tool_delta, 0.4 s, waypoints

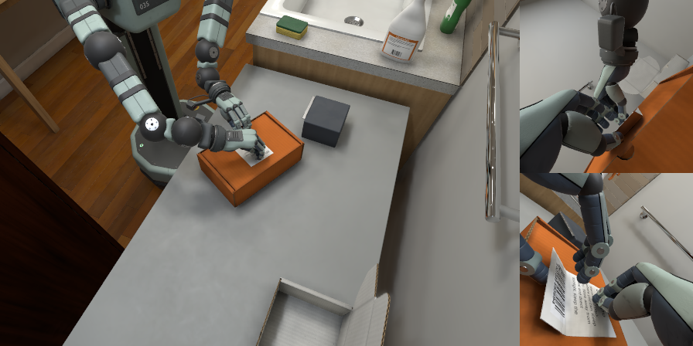R -6 683 505, 43 90 5, 90 -43 12, 0, tips 12 41 102, 18 39 105, 4 40 104, -10 42 102. L -53 672 563, 42 64 -64, -36 77 53, 18, tips 12 -26 104, 17 -57 105, 2 -56 105, -10 -54 102. Base. Camera 773, 0 84 54, 100 0 0

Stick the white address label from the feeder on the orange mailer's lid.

R500497504501500500501t499496500i501502500m498502502r500500500 L502508487500500500509t500510499i500501500m501500500r500498500 B500500500
